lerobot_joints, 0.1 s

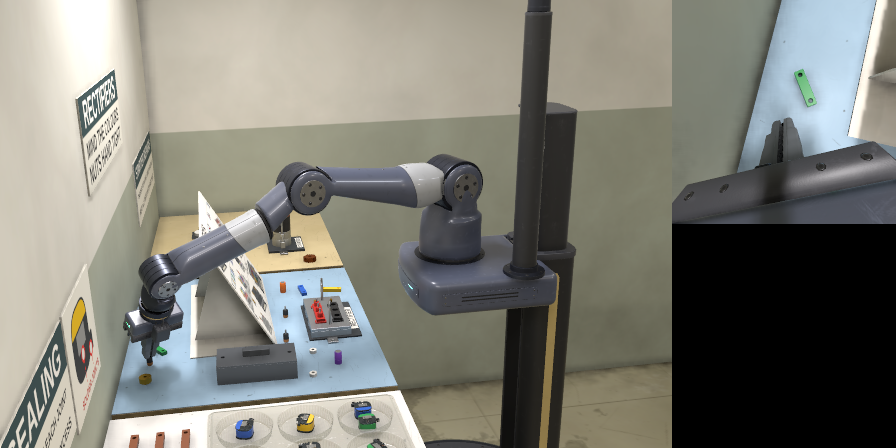R joints -17 89 19 -27 67 87, 756 108 35, 22 -38 -90, -87 -49 -1, 3. Torso joints 581. Base. Camera 562 1568 771, -14 -94 -31, -99 15 -2
{"j1.pos": -16.5, "j2.pos": 89.0, "j3.pos": 19.5, "j4.pos": -27.5, "j5.pos": 67.4, "j6.pos": 86.9, "grip.pos": 3, "t1.pos": 580.5, "forward.pos": 0.0, "left.pos": 0.0, "turn_left.pos": 0.0}

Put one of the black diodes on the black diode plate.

{"j1.pos": -16.5, "j2.pos": 89.0, "j3.pos": 19.5, "j4.pos": -27.5, "j5.pos": 67.4, "j6.pos": 86.9, "grip.pos": 0, "t1.pos": 580.5, "forward.pos": -0.1, "left.pos": 0.1, "turn_left.pos": 0.0}
